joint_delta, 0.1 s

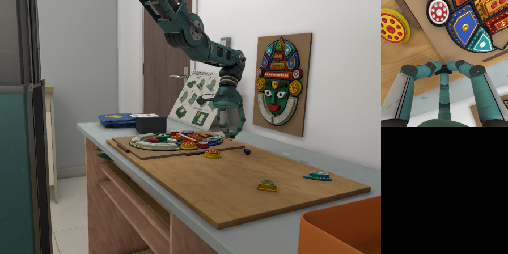R joints -35 44 37 -9 -110 -13, 489 264 76, 14 9 -99, 66 73 16, 15, tips 0 -16 152, 13 8 152, -14 8 152. Torso joints 777. Base. Camera 67 -801 302, 25 95 -18, 97 -25 3

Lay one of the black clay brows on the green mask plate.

R510495513654488709486t500504499i494497497m506496497 B500500500
